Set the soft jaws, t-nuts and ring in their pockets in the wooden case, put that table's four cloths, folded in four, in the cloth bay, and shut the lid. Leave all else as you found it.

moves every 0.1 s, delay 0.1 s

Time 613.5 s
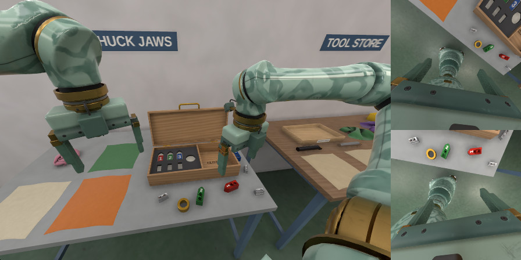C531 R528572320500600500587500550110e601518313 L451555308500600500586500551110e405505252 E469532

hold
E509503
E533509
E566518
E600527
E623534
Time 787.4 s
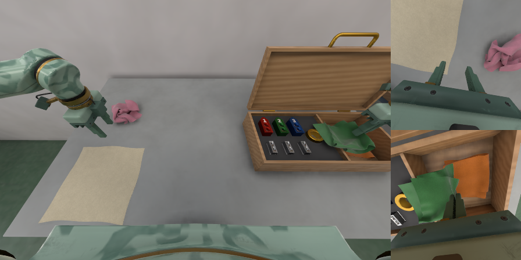C554 R650604317500600499600500499003e634538247 L418598321500600500502500600048e369531270 E500554

R521515499
R521515500
R519515500e497499509
R517514500
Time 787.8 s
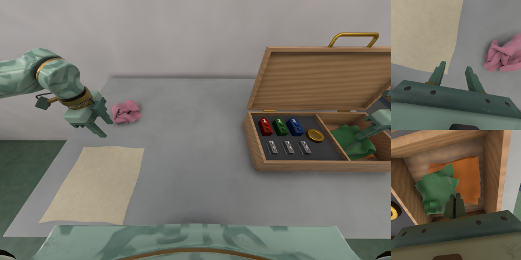C554 R658609317500600499600500499003e633539250 L418598321500600500502500600048e369531270 E500554

R515512500
R512511499
R507506500
hold
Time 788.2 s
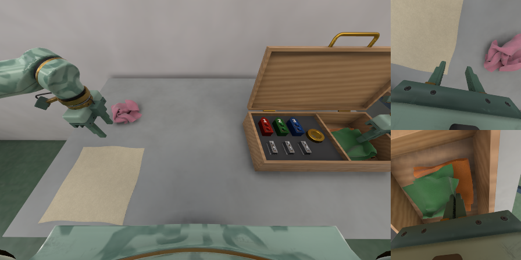C554 R664615317500600500600500499003e632539255 L418597321500600500502500600048e369531270 E500554

hold
hold
hold
R503502499500501500500
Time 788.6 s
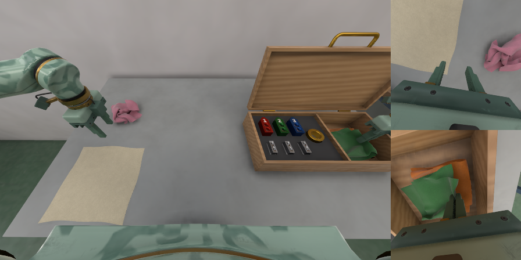C554 R665615317501600500600499499003e632539255 L418597321500600500502500600048e369531270 E500554

R505504499
R504504500
hold
hold
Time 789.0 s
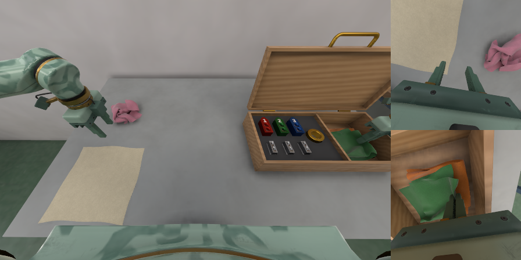C554 R666617317500600500600500498003e631540256 L418597321500600500502500600048e369531270 E500554

hold
R500499499500500500527
hold
hold
hold
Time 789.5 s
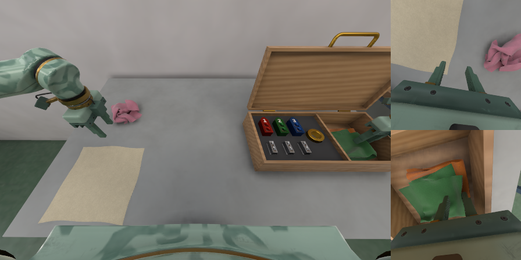C554 R666617317500600500600500498030e632540256 L418597321500600500502500600048e369531270 E500554

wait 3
R500495500
R500490500
R500486500
R499484499
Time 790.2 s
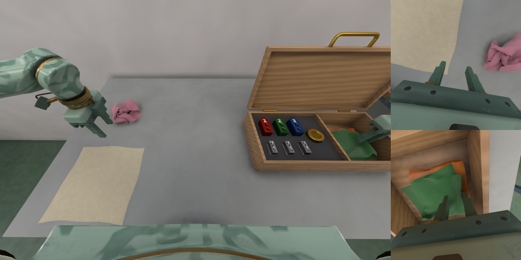C554 R666613317500600500600500498030e632539255 L418597321500600500502500600048e369531270 E500554

R498483500
R497483500501499500503
R495486500501493500500
R492489501500487500500
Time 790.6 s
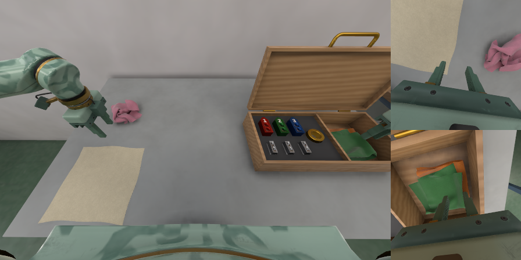C554 R665607317501600501600499500033e633538253 L418597321500600500502500600048e369531270 E500554

R488492501500484501500
R487494501500483501500
R487495501500483500500
R487495501500483500504
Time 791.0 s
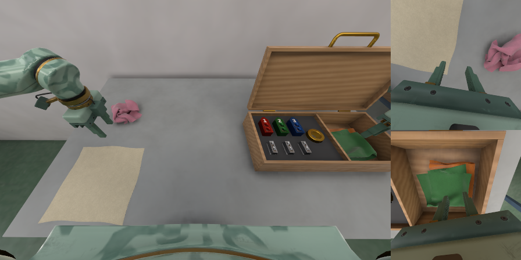C554 R660604317500600501596500526033e633537250 L418597321500600500502500600048e369531270 E500554

R487495501500484500500
R487495501500484500500
R487496501500483500500
R487497501500483500500
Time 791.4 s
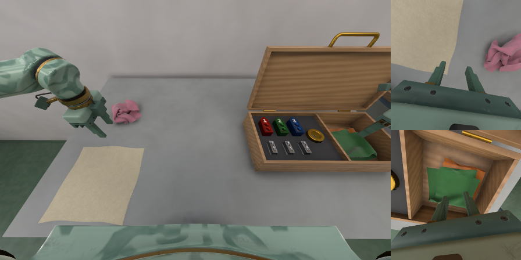C554 R655602318500600501589500546037e634537249 L418597321500600500502500600048e369531270 E500554

R487498501499483500500
R488500501499484500500
R488502501500484501500
R489503501500483501500
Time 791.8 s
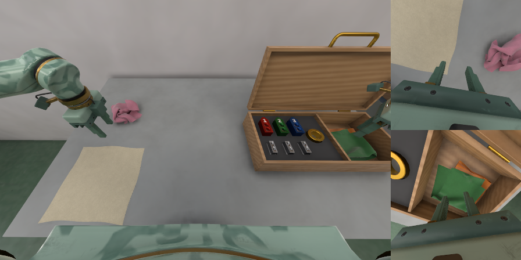C554 R650602319500600500575500566037e634537248 L418597321500600500502500600048e369531270 E500554

R489502501500483500500
R489502501500484500500
R489503501500484500500
R490503501500483500500
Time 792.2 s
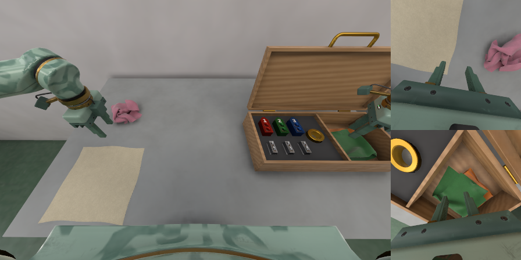C554 R645604319500600500554500584037e634538248 L418597321500600500502500600048e369531270 E500554

R489503501501483500500
R489503501501483501500
R489503501500484501500e500498502
R490503501500484500500e500495503
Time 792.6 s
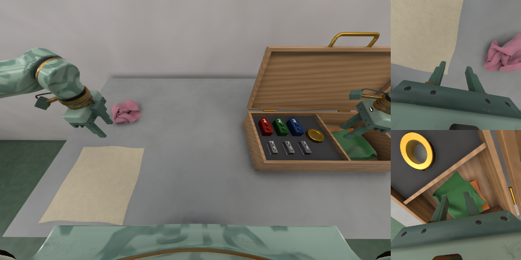C554 R640605320499600500532500595037e634538249 L418597321500600500502500600048e369531270 E500554

R490503502500483500500e499497502
R491505501500484500500e499501502
R492508500500487500500
R494509500500490500500
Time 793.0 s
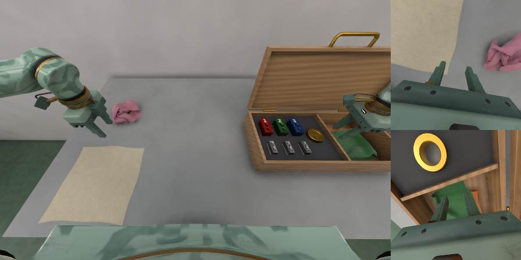C554 R636608321500600500510500600037e634538250 L418598321500600500502500600048e369531270 E500554

R496510501500492500500
R497509501500495500500
R499506500
hold
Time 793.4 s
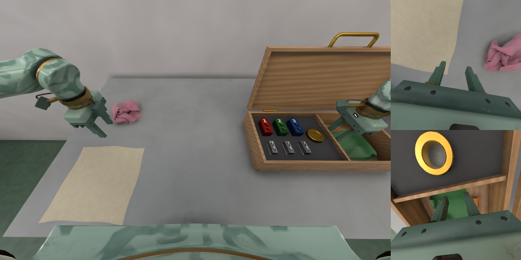C554 R635611321500600500502500600037e633538251 L418598321500600500502500600048e369531270 E500554

hold
hold
R499507500
R499516500
R499521500
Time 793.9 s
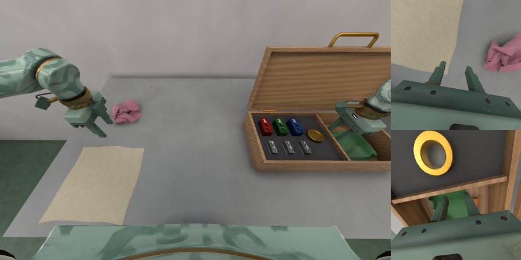C554 R635613321500600500502500600037e633539251 L418598321500600500502500600048e369531270 E500554

R499522500
R499517500
R499511500
R499507500
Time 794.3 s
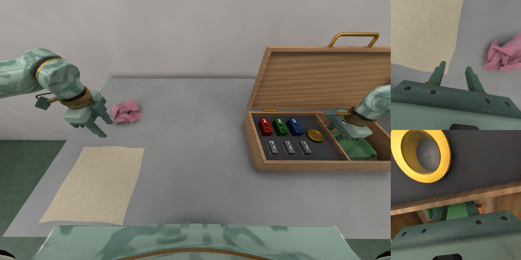C554 R634622322500600500502500600037e632541254 L418598321500600500502500600048e369531270 E500554

R500506500
hold
R500506499500500500495
hold
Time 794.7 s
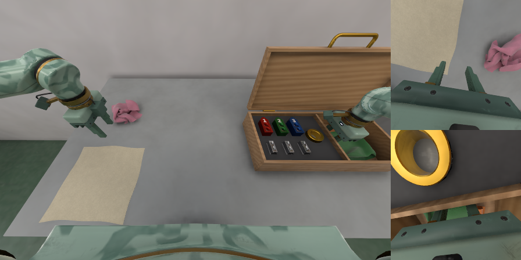C554 R635622322500600500502500600037e633541255 L419598321500600500502500600048e369531271 E500554

hold
hold
R500506499500500501494
hold
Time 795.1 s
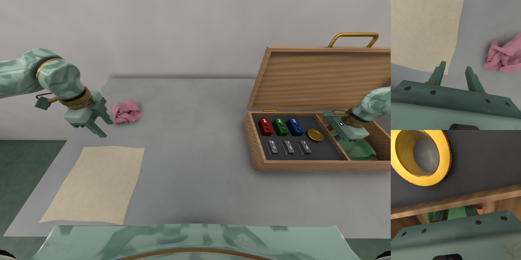C554 R635622322500600500502500600027e633541255 L419598321500600500502500600048e369531271 E500554

R500506499500500500494
hold
R501506500500500501495
hold
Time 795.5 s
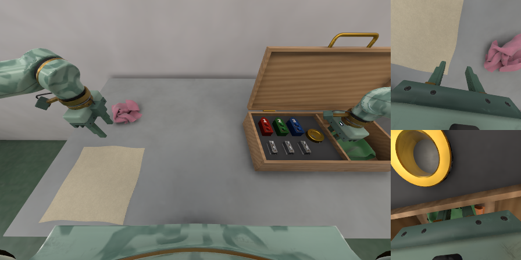C554 R635622322500600500502500600018e633541255 L419598321500600500502500600048e369531271 E500554

R501506499500500500494
hold
R501506499500500500494
R501506499500500501494
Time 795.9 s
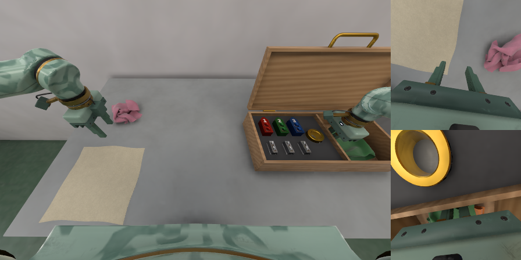C554 R635622322500600500502500600005e633541255 L419598321500600500502500600048e369531271 E500554

hold
hold
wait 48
R502501499
R503495498
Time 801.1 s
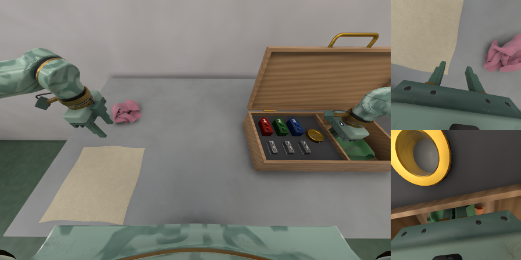C554 R635622322500600500502500600004e633541254 L419598321500600500502500600048e369531270 E500554

R504487498
R503481499500500500495
R503477499
R505476499
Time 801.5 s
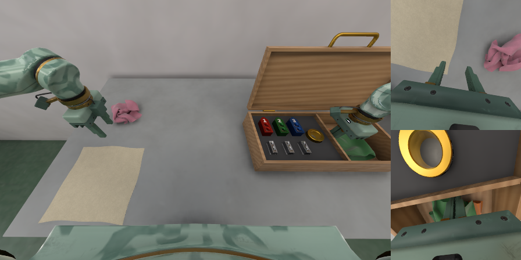C554 R636615321500600500502500600002e633540252 L418597321500600500502500600048e369531270 E500554

R506474498
R505474498
R505473498 L500500499
R505473499
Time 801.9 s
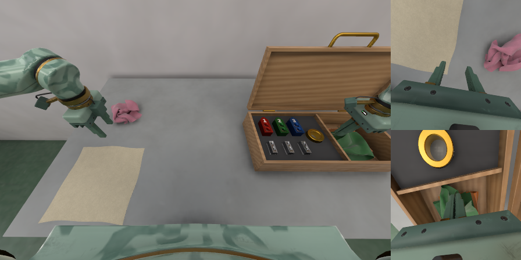C554 R638604321499600500502500600002e634538249 L418598321500600500502500600048e369531270 E500554

R505473499
R505472498500502499500
R505471497500504500500
R506471497499505500500
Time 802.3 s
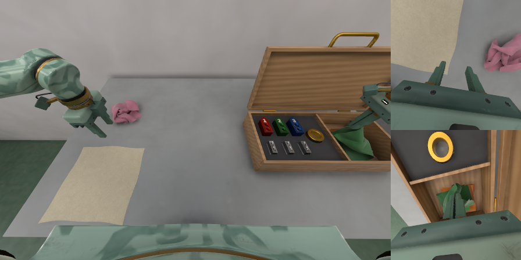C554 R640594320500600501504499600002e634537247 L418598321500600500502500600048e369531270 E500554

R506470497499505500500
R505469498500505500500
R505469497500505500500
R505470497500505500500e499490502 Le499500500
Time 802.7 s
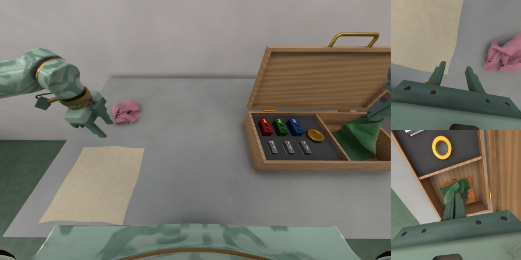C554 R643580319499600501512499599002e634534247 L418598321500600500502500600048e369531270 E500554

R504469497500505500500
R503469497499505499500
R501469497499507499500
R498469498500508500500
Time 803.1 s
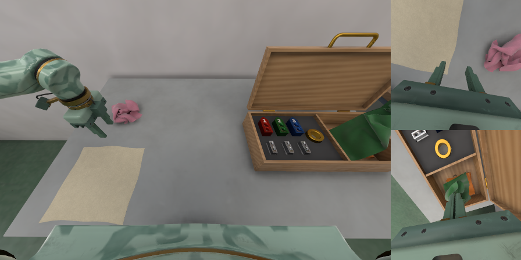C554 R644567318500600500520500598002e633530248 L418598321500600500502500600048e369532270 E500554

R496469497500508500500
R495470496500509500500
R495470497499509500500
R495471497499509500500
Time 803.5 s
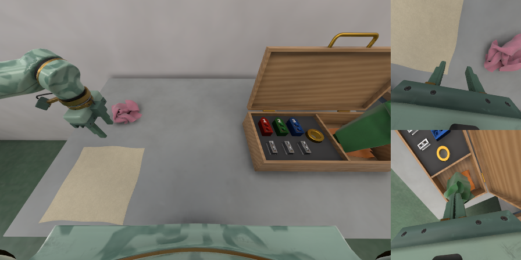C554 R642554317500600501532500595002e633526250 L418598321500600500502500600048e369532270 E500554

R495473497500508500500
R496476497500507500500
R496480498500505500500
R497484498500504500500
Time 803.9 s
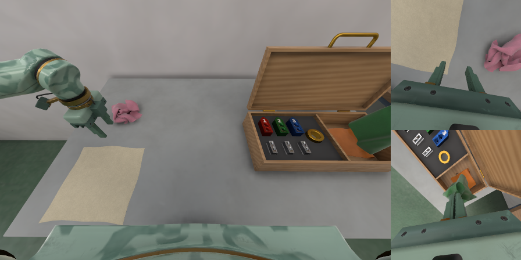C554 R640544316500600501542499591002e631521251 L418598321500600500502500600048e369532270 E500554

R498491498
hold
hold
R500500500
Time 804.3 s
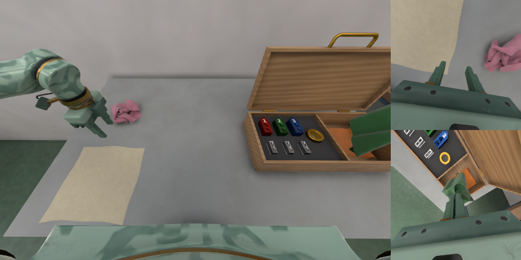C554 R640541315500600501543499590002e631519251 L418598321500600500502500600048e369532270 E500554

hold
hold
hold
hold
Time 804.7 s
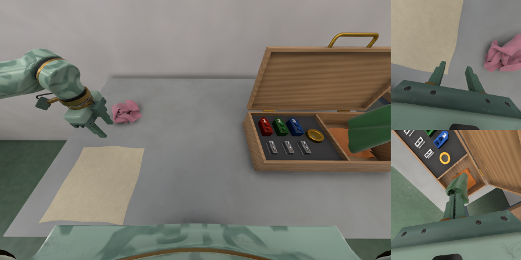C554 R640541315500600501543499590002e631519251 L418598321500600500502500600048e369532270 E500554

L500499500
R500495499e499492499 L500495500
R500487498e498484497 L500487499501500500500e500497497
R500479498e497477497 L500479499e500492496
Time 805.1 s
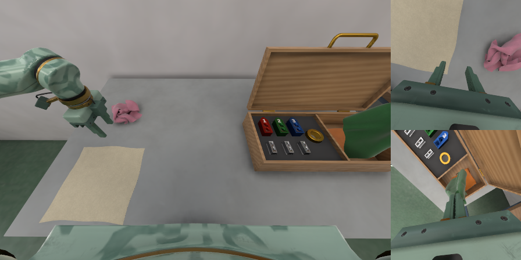C554 R640541316500600501543500590002e630518251 L419597322500600500502500600048e368532270 E500554

R500474498e497474499 L500475498e501488496
R500472499e497473499 L500473499e502484497
R500475499e497474499 L500476500e502482497
R500477500e497475499 L500477500e502482498
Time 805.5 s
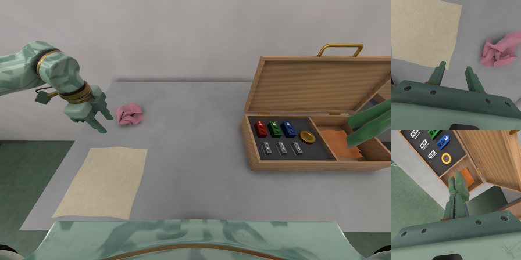C554 R640539319500600501543500590002e629516254 L419595325500600501502499600048e369535273 E500554

R500479500e498477500 L500479500e502483498
R500478500e498477500 L500479500e502482498
R500478500e498477500 L500478500e502482498
R500482500e498479500 L500482499e502484499
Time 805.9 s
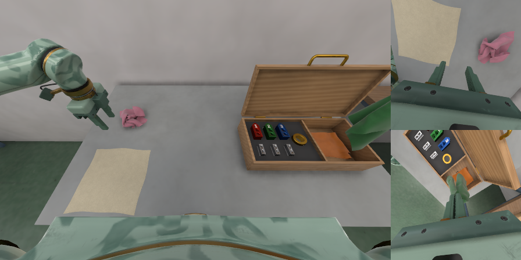C554 R640539322500600500543500590002e628516257 L419596328500600500502500600048e370538275 E500554

R500488501e500485500 L500489500e502488499
R500496501 Le501496499
hold
L500501499499500500500
